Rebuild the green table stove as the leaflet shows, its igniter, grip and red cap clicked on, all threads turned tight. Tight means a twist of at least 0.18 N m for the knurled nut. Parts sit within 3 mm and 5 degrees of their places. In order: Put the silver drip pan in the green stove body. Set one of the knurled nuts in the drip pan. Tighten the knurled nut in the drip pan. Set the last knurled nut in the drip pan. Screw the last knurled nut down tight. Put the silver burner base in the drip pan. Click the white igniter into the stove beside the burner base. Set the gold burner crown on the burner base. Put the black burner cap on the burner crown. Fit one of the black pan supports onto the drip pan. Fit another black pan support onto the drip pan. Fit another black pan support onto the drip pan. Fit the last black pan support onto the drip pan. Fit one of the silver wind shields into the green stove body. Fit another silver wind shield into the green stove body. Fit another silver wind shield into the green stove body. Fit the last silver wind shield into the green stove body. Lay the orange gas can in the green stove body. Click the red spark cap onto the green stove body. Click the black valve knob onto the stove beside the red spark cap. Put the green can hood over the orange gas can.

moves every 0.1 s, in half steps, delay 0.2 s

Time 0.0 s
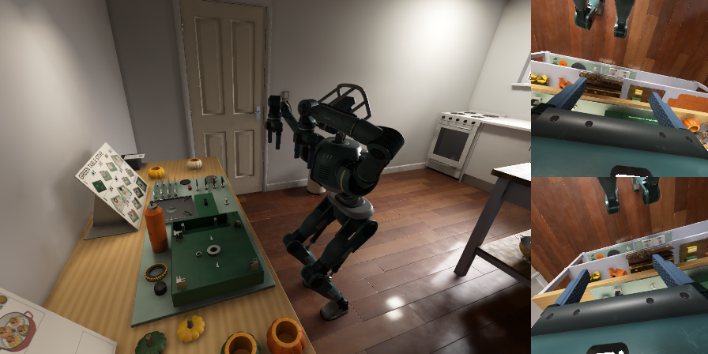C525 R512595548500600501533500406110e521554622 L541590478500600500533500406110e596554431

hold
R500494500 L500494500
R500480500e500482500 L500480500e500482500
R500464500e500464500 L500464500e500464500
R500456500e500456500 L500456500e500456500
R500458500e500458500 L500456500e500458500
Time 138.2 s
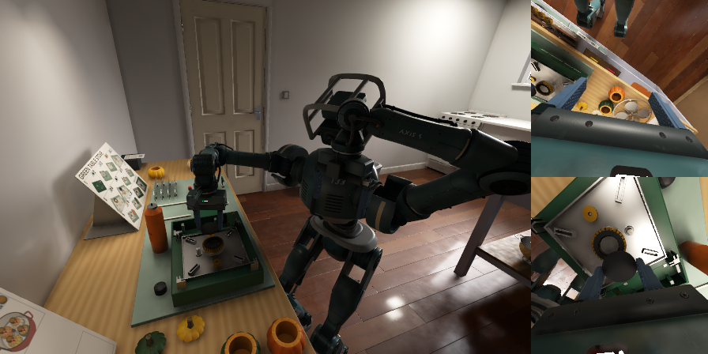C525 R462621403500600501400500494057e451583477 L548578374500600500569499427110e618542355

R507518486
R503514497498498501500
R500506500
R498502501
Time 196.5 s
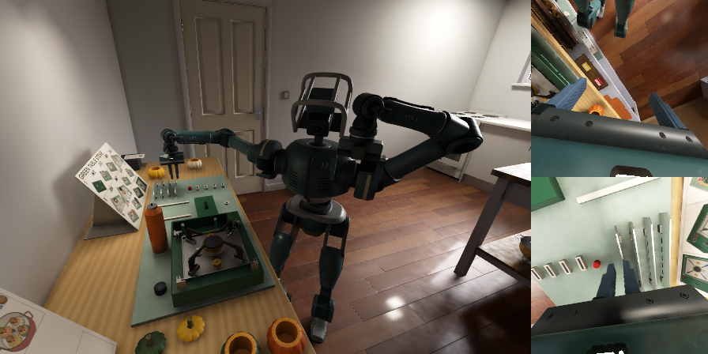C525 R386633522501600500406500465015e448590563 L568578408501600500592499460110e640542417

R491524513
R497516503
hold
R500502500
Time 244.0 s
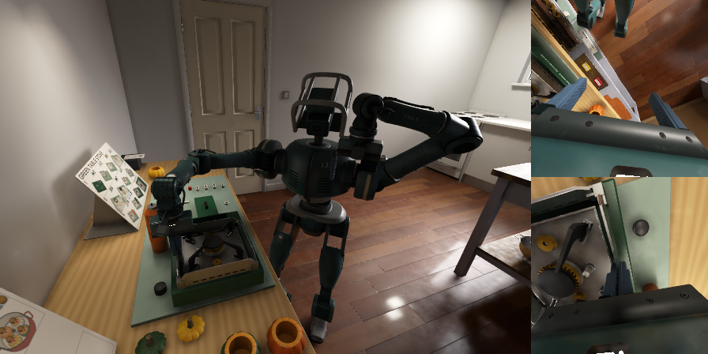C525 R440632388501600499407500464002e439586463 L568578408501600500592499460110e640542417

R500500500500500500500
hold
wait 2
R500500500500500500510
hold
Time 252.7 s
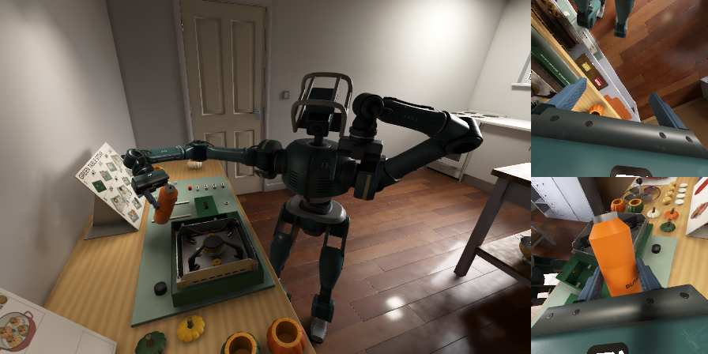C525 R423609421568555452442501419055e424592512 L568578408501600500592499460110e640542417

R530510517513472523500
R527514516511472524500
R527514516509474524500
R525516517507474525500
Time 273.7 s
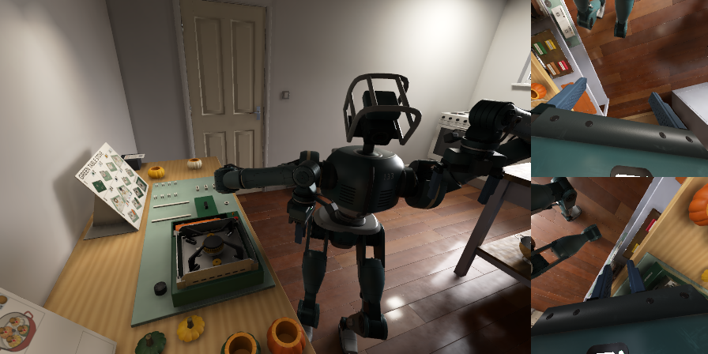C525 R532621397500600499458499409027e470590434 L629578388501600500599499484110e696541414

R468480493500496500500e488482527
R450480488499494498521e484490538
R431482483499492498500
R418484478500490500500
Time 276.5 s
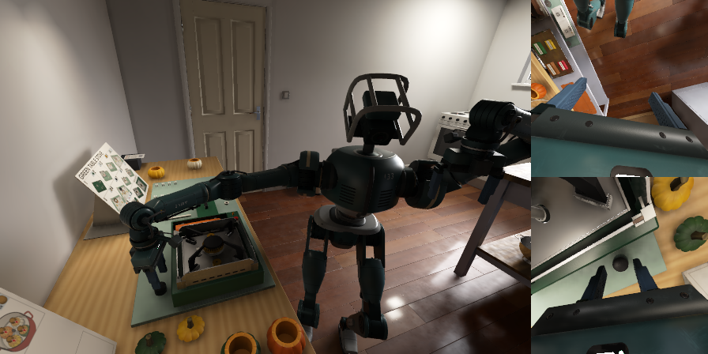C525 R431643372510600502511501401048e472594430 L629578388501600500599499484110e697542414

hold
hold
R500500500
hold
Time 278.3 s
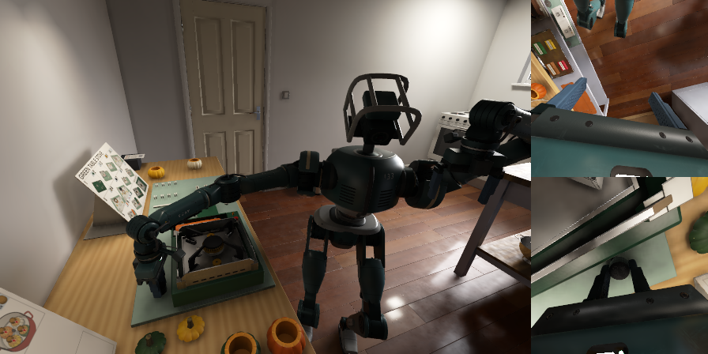C525 R430653372504600501511501401034e471598433 L629578388501600500599499484110e697542414

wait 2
R500488500
R499476503500502500500
R495462513500504500500
R489454525500508500500
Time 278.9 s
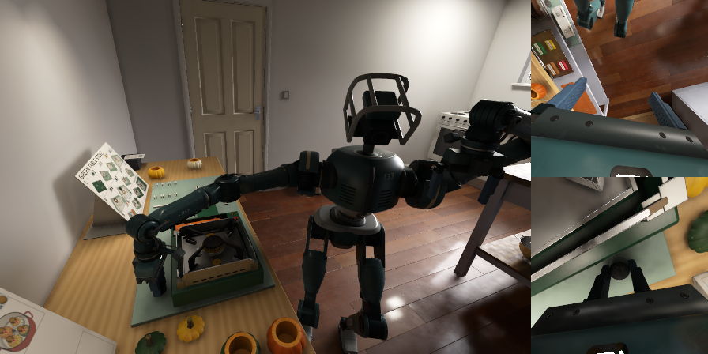C525 R430651372504600501511501401033e471598433 L629578388501600500599499484110e697542414

R480452547500510500500
R471454566502512499500
R465462582502516499500
R464470589500518500500
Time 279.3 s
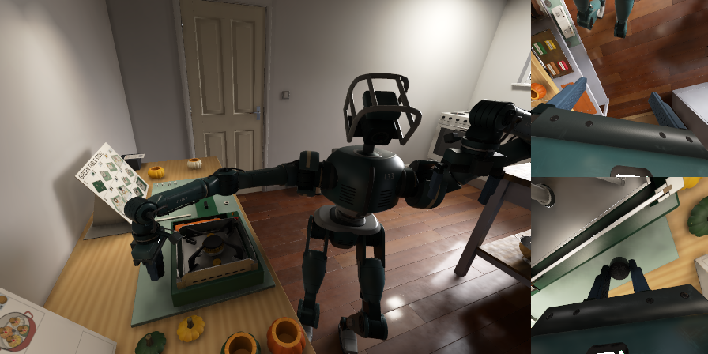C525 R426641380503600501505501400033e468594438 L629578387501600500599499484110e697542414

R465474595500518500500
R468480598500520500500
R473484600500520500500
R482486601499520498500
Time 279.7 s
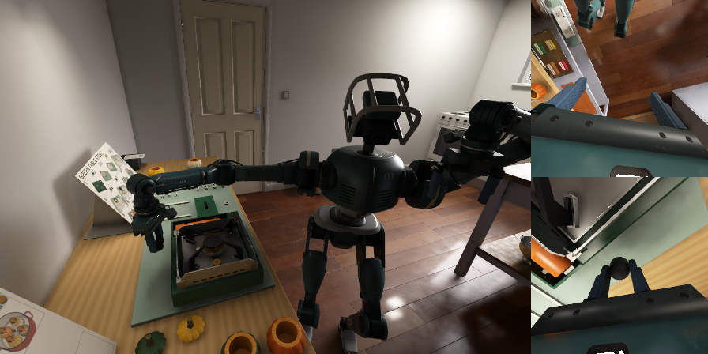C525 R418634400503600500491501400033e464593454 L629578388501600500599499484110e697542414

R497488600501520497500
R512490598502520499500
R532490589500520500500
R550490580500520500500e522516596 Le500500500
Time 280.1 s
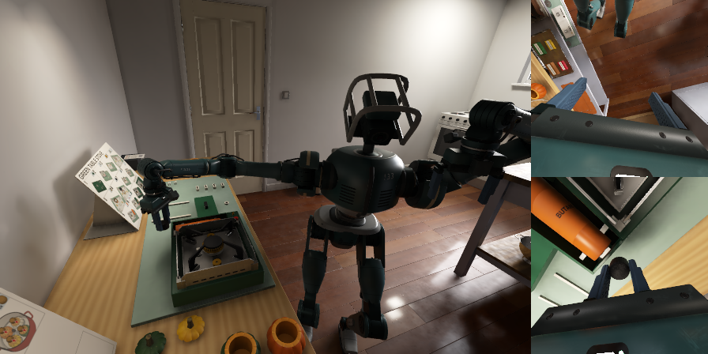C525 R416631422504600500475501403033e463594473 L629578388501600500599499484110e697542414

R568490568501520497500e526512591
R581492557501520497500e532498589
R592490546502520499500e539482585 Le499500498
R596490537499520498500e545466578
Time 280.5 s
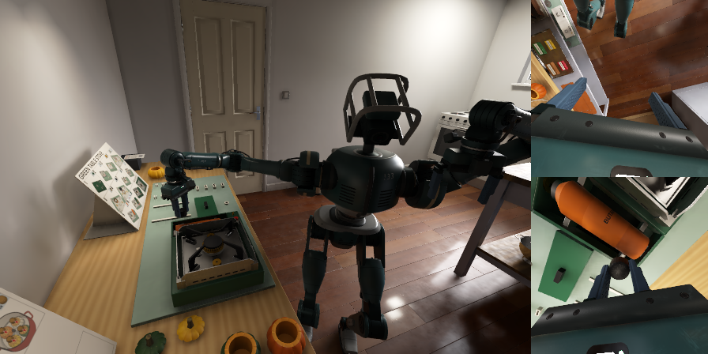C525 R428629439503600499461501408033e468597495 L629578388501600500599499484110e696542414

R602494530499518498500e548456571
R601498524499518498500e550448561
R597500519499516498500e549450550
R591502516499514498500e540476539
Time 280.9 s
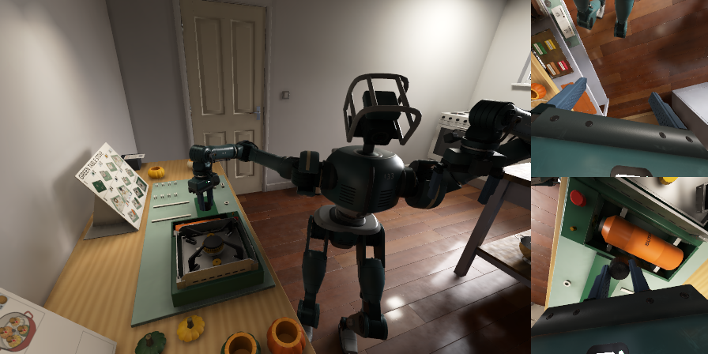C525 R450627447502600499448500415033e478591513 L629578388501600500599499484110e696542414

R576506512499510498500e530492528
R556512507499508498500e523496520
R537518503501506497500e512502512
R518520501
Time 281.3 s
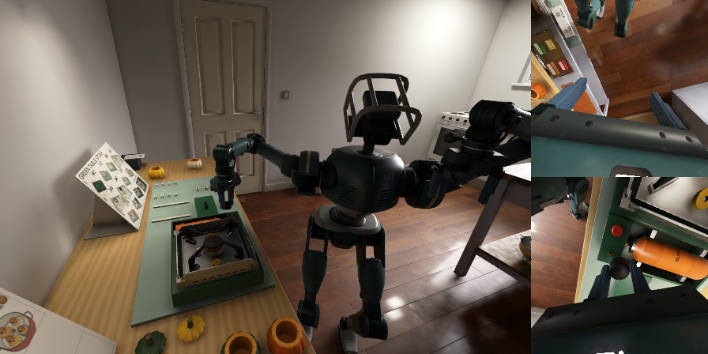C525 R468628451502600499440500420033e487584523 L629578388501600500599499484110e697542414

R506514499
R502506499
hold
hold
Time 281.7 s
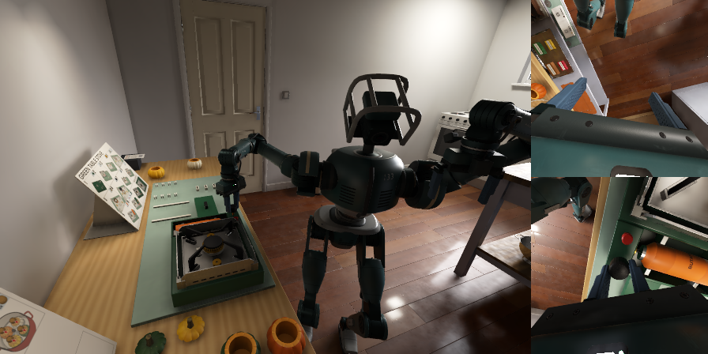C525 R472632451503600499438501422033e489584524 L629578388501600500599499484110e696542414

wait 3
R500502500
R501504502498502501500
R501506502
R501506502501500502500
R501506502501500502500
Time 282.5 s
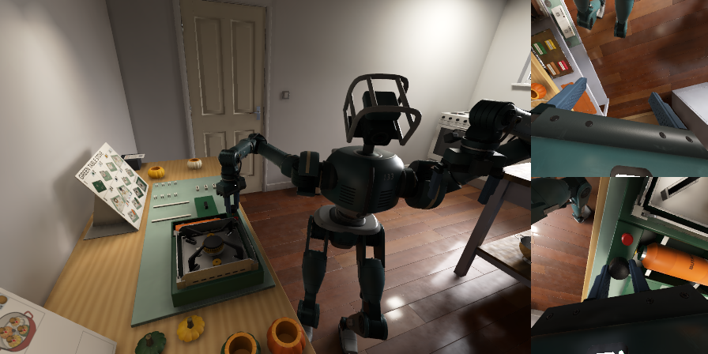C525 R472632451503600499438501422033e490584525 L629578388501600500599499484110e696542414

R500508500
R500510500
R500510500
R500510500
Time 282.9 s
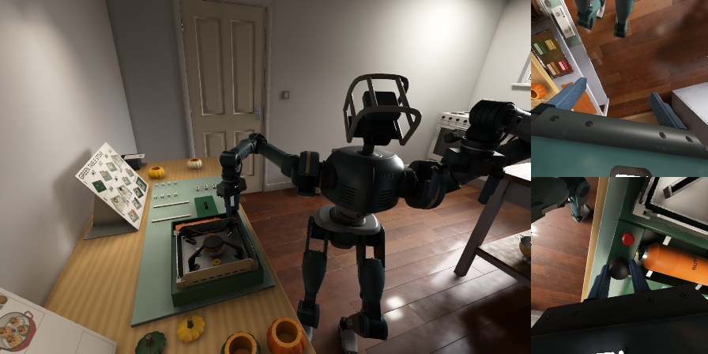C525 R472634452502600499437500422033e490584525 L629578388501600500599499484110e696542414

R500510500
R500510500
R500510500
R500512500
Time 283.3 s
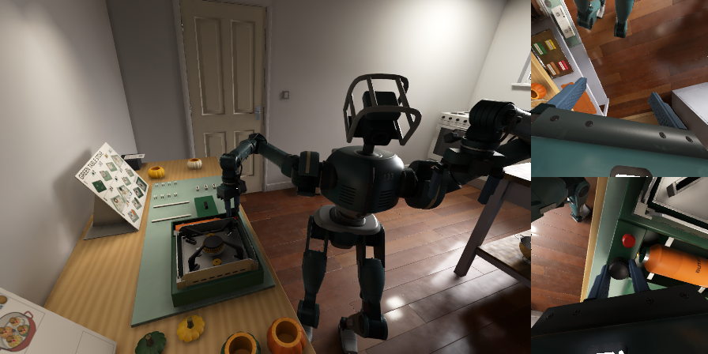C525 R472636452502600499437500422033e490584525 L629578388501600500599499484110e696542414

R500518500
R500522500
R498500501
hold
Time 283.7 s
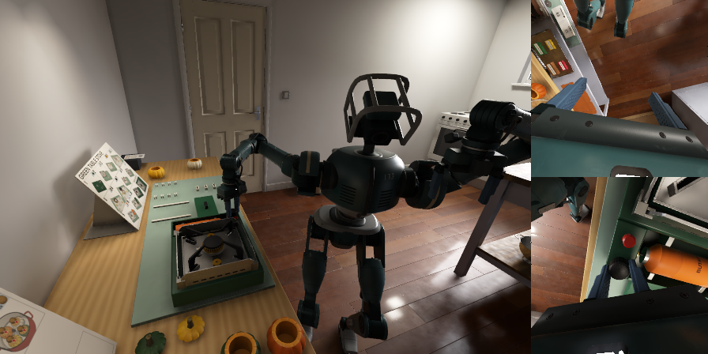C525 R472637452501600498437499422033e490584525 L630578388500600500599500484110e696542414

hold
hold
hold
hold
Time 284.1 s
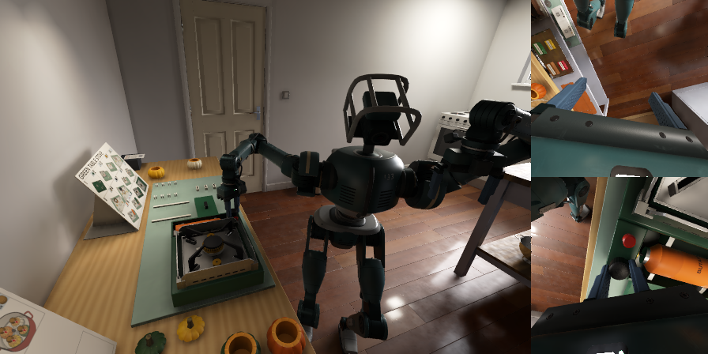C525 R472637452502600498437500422033e490584525 L629578388501600500599499484110e696542414

hold
hold
hold
R500498500500500500510
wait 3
R500500500
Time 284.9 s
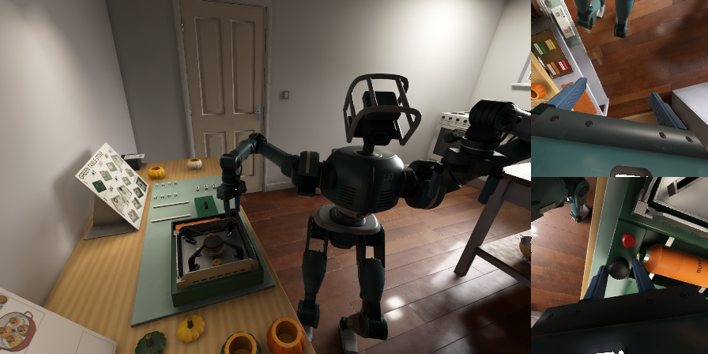C525 R472637452502600498437500422043e491584525 L629578388501600500599499484110e696542414

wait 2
R498488501
R497476503500504500500
R485470511500508500500
R469470523500512500487
R449476537503520501500
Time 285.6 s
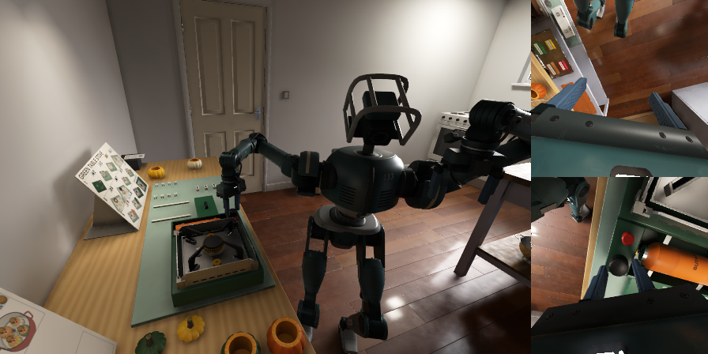C525 R471634452502600498436500423043e491584525 L629578388501600500599499484110e696542414

R434484548503526501500
R421494558501530502500e514500511
R415504563503534501500e508502507
R416512561503534501500
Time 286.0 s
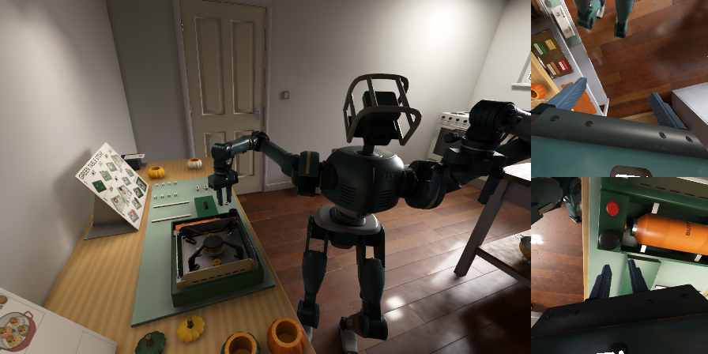C525 R463629458501600499428500431030e493582527 L629578388501600500599499484110e696542414

R424520555503530501500
R440530543503524501500
R459538530501516502500
R477536517501510502500
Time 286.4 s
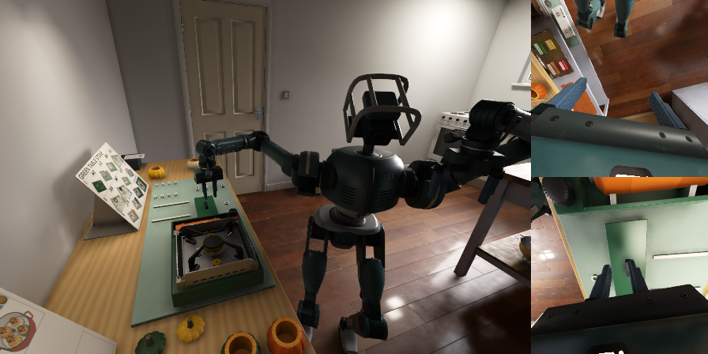C525 R443631473501600500412501453030e494582527 L629578388500600500599500484110e696542414

R492530506501506502500e498510501
R497518499e498510501
R499508498
hold
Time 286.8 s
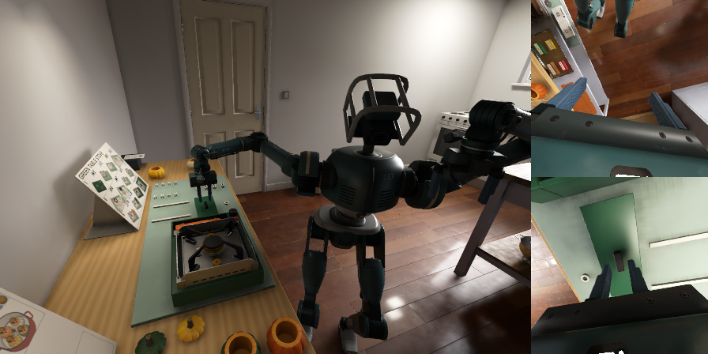C525 R437638477501600500408501461030e493584527 L629578388500600500599500484110e696542414

hold
hold
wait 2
R501512502500502500500
R503524503500504500500
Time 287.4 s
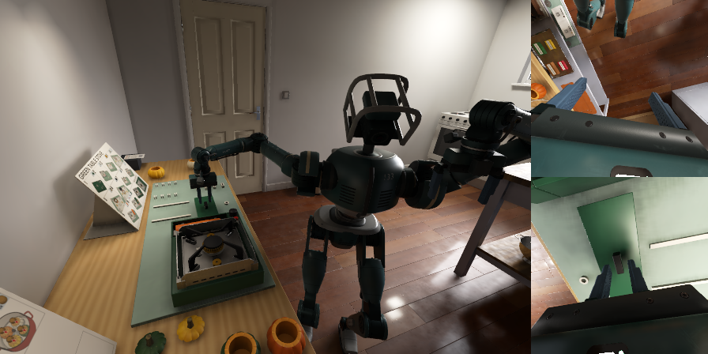C525 R437639477500600501408500461030e493584527 L629578388501600500599499484110e696542414

R503530501
R500526500
R500516500
hold
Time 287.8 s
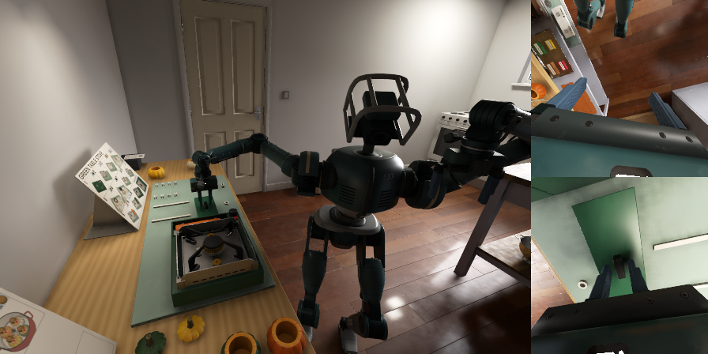C525 R437644477500600501407501463030e493585527 L629578388501600500599499484110e696542414

hold
R500498500500500500470
hold
R500500500
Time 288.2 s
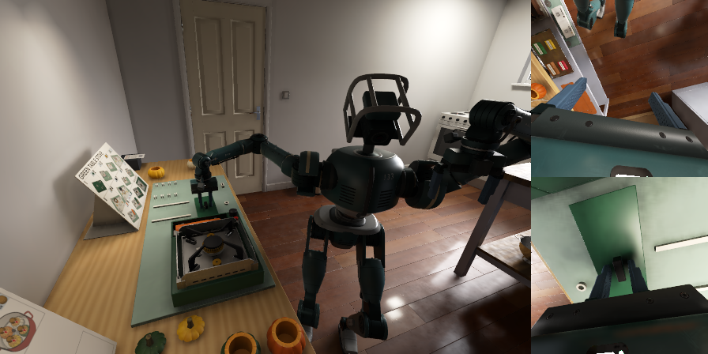C525 R437645477500600501407500463029e493585527 L629578388501600500599499484110e696542414

hold
hold
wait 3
R500492500500502500500
R500480500500504500500
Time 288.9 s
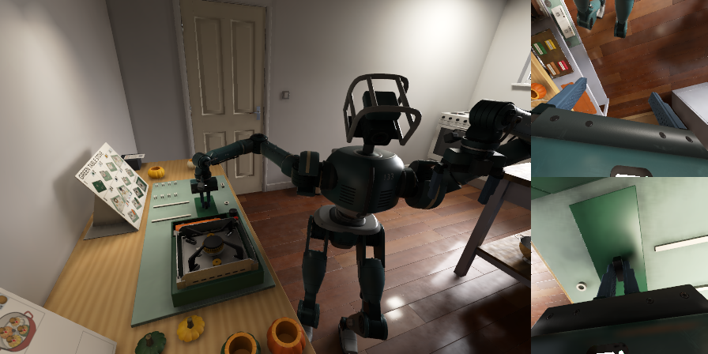C525 R437645477500600500407500463013e493585527 L629578388501600500599499484110e696542414

R500468500500512500500
R499462498500520500500e499494498
R500456496500526500500e499494498
R501450493500530500500
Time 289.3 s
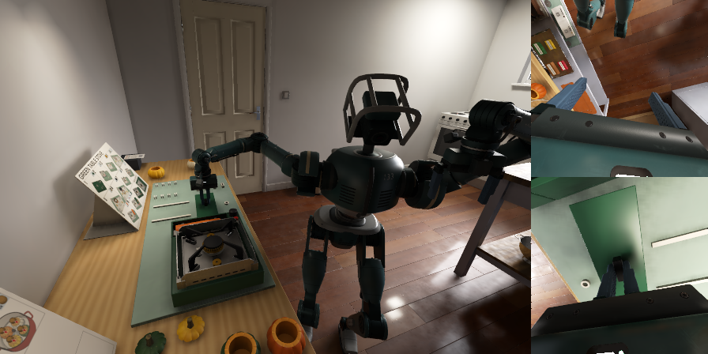C525 R437640477500600501405500469013e493584527 L629578388501600500599499484110e696542414

R502448490500532500500
R504450485500534500500
R503454479500536500500
R504460474500536500500
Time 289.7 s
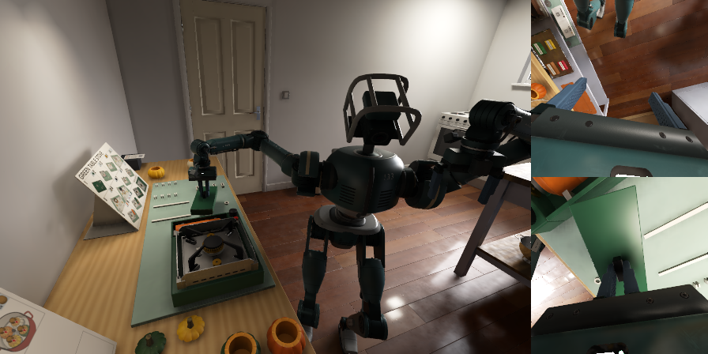C525 R437630475500600500400500492013e493581526 L629578388501600500599499484110e696542414

R505464472500536500500
R507470466500536500500
R507478462500536500500e483492482
R506484460500536500500
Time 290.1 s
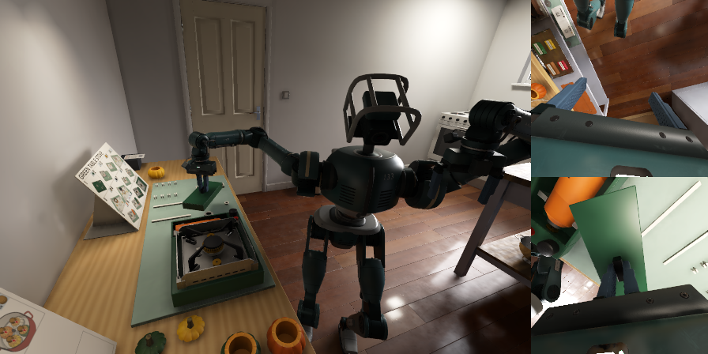C525 R438621469500600501402500521013e491577523 L629578388501600500599499484110e696542414

R507490457500536500500
R508496455500536500500
R508500455498536501500
R506502455498534501500
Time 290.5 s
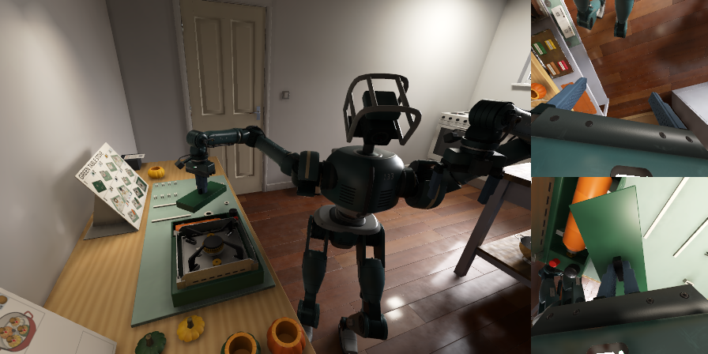C525 R440618460500600501412500547013e487574519 L629578388501600500599499484110e696542414

R508506455500534500500
R507508453500536500500
R507508453500536500500e479504472
R507510453500536500500
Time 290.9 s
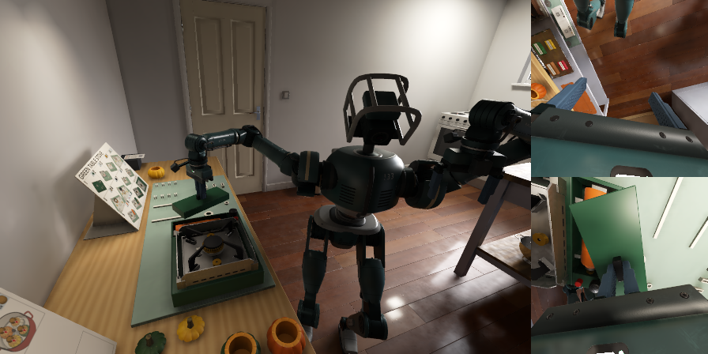C525 R442619450500600501428500569013e483572514 L629578388501600500599499484110e697542414

R509514452500534500500
R507516453500532500500
R506518460498528501500
R506522469498522501500
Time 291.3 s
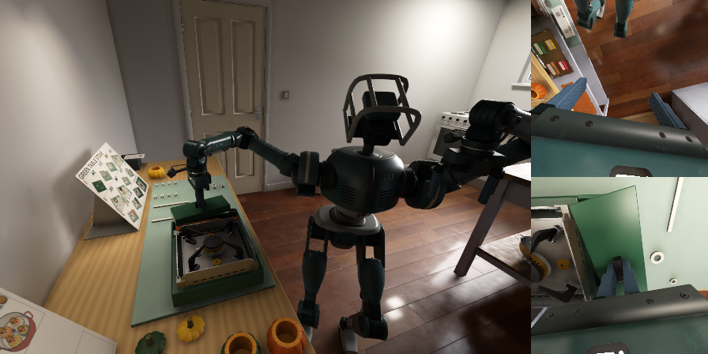C525 R443622441500600501446499584013e478573507 L629578388501600500599499484110e696542414

R503522483500516500500
R501520493500510500500
R501512497
R500504500
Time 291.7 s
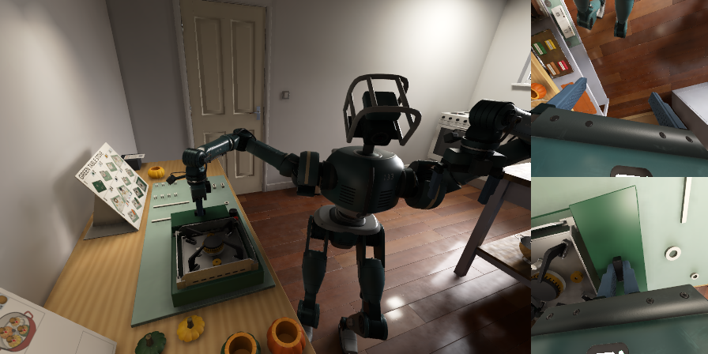C525 R444627434500600500463500593013e475574503 L629578388501600500599499484110e696542414

R500500500
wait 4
R501502502
R501504502501500497500
R501506502
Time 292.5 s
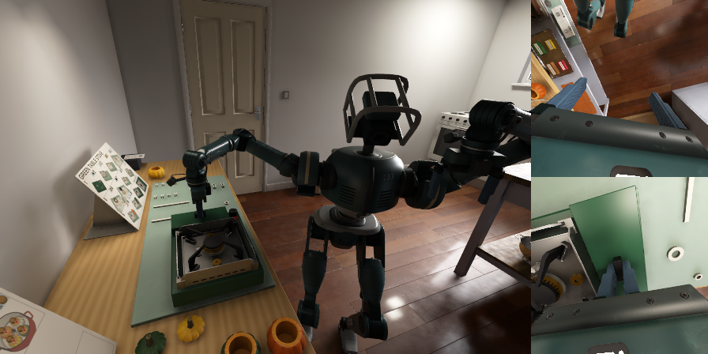C525 R444628433500600500463500593013e475574502 L629578388501600500599499484110e696542414

R501508502
R501508502499502498500
R500508500
R501512502
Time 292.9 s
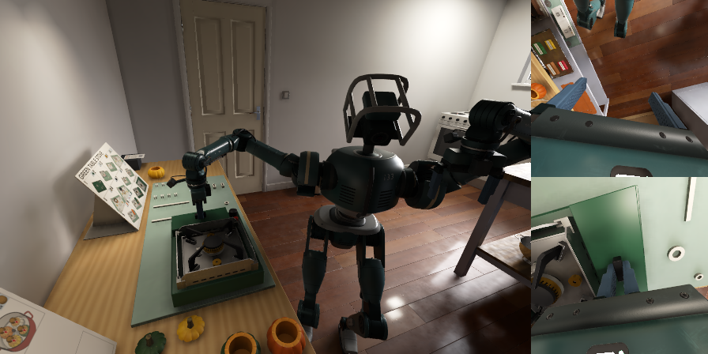C525 R444630434501600501463500593013e475574502 L629578388501600500599499484110e696542414

R501514502501500497500
R500514500
R500514500
R500512500
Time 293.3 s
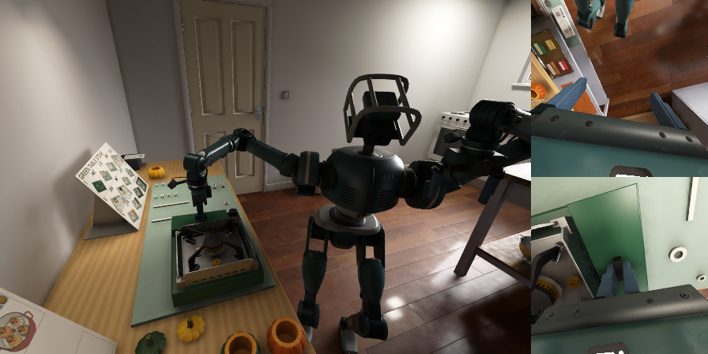C525 R445632434501600500464500593014e475574503 L629578388500600500599500484110e696542414

R500500500
hold
R500500500500500500500
hold
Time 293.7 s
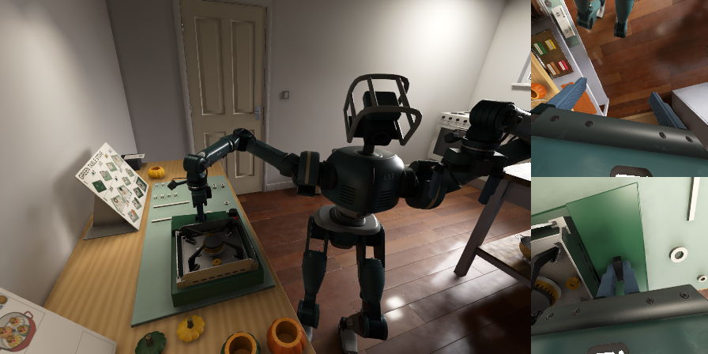C525 R445632434501600500464500593014e475574503 L629578388500600500599500484110e696542414

hold
hold
R499494498501500497500
R499488498
R500486500
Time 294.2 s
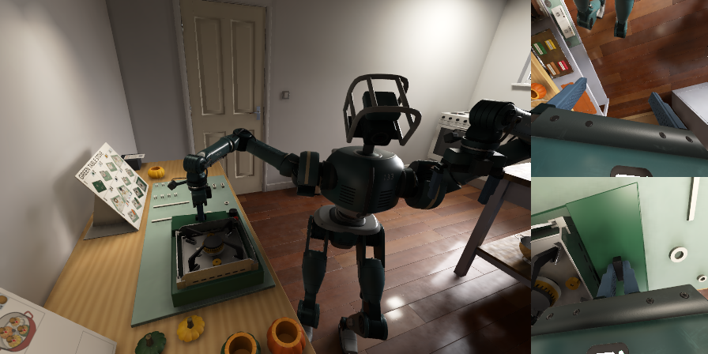C525 R445632434501600500464500593013e475574503 L629578388501600500599499484110e696542414

R501488502
hold
R500498500
hold
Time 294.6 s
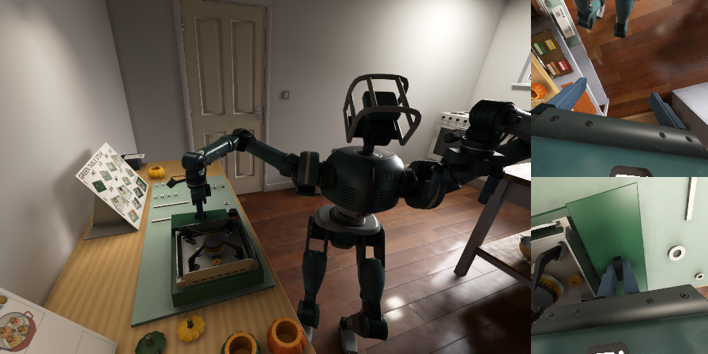C525 R445630434502600501464500593013e475574502 L629578388501600500599499484110e696542414

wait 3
R502500499501500497500
R502502499503500497500
R502502499505500496500
R503504501503500497500
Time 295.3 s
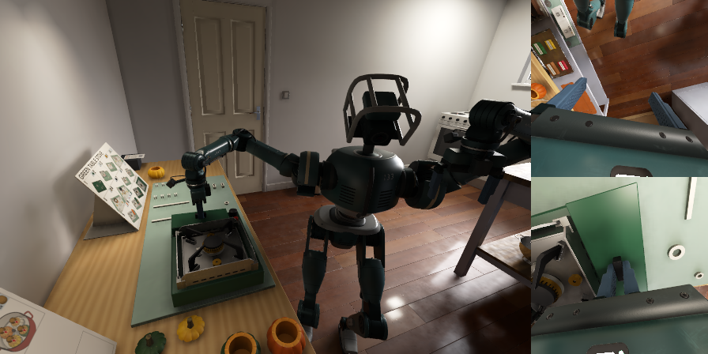C525 R445630434503600501464500593013e475574502 L629578388501600500599499484110e696542414

R502508499
R500510500
R500510500
R500510500
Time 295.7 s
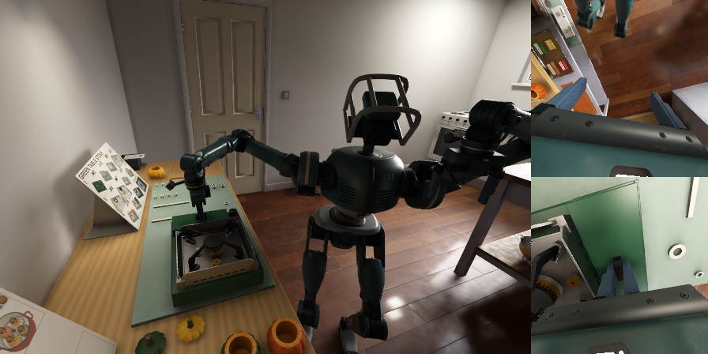C525 R445631434505600503464499593013e474574501 L629578388501600500599499484110e696542414

R500510500
R500508500
hold
hold
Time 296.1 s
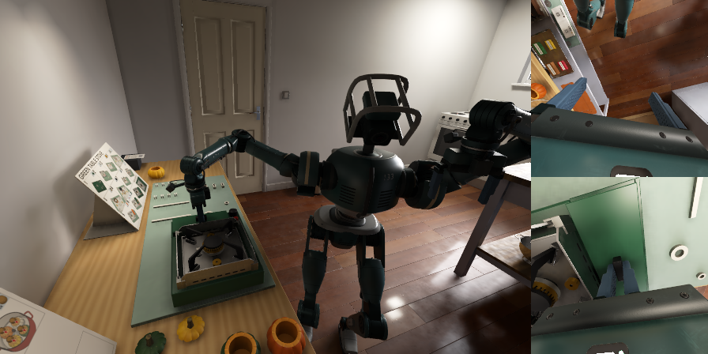C525 R445633434505600503464500593014e474575501 L629578388500600500599500484110e696542414

hold
R500500500500500500500
hold
hold
hold
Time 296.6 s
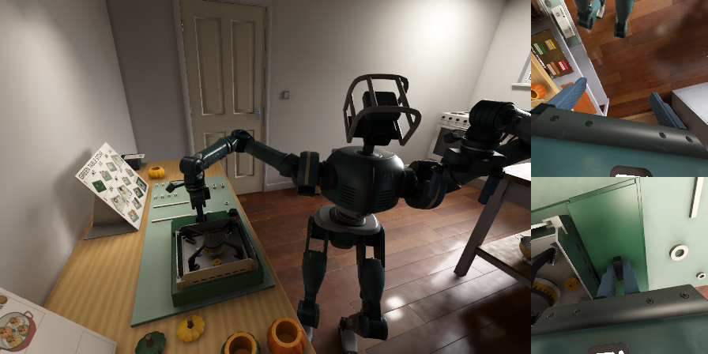C525 R445633434506600503464499593013e474575501 L629578388501600500599499484110e696542414

R500500500500500500510
hold
hold
hold
hold
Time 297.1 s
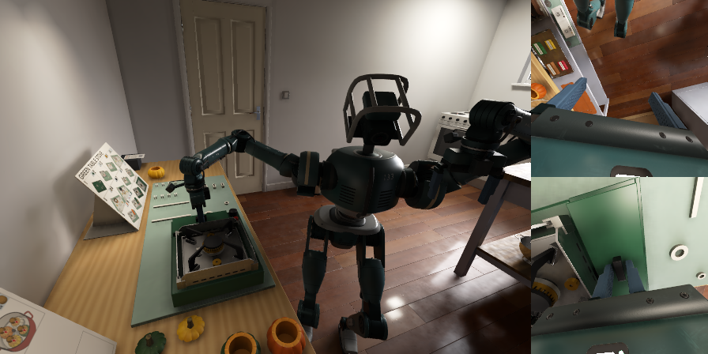C525 R445633434506600503464499593023e474575501 L629578388501600500599499484110e696542414

hold
R500494500
R500484500499500503500
R500468500
R503454501500500500540
R507438501500500500540
